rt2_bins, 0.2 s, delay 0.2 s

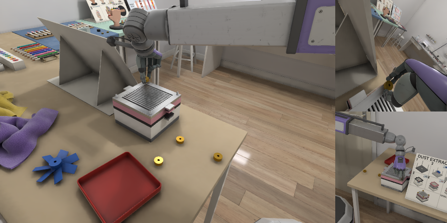R 798 -27 882, 0 0 -100, 37 -93 0, 22, tips 15 26 122, 24 62 122, 6 63 123, -9 32 79, -18 32 70. Base. Camera 391 517 1216, 40 -71 -58, -85 -52 5

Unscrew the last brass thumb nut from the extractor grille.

0 128 128 128 128 128 142 246 128 130 128 128 127 128 128 127 128 128 128 127 128 128 127 128 128 128
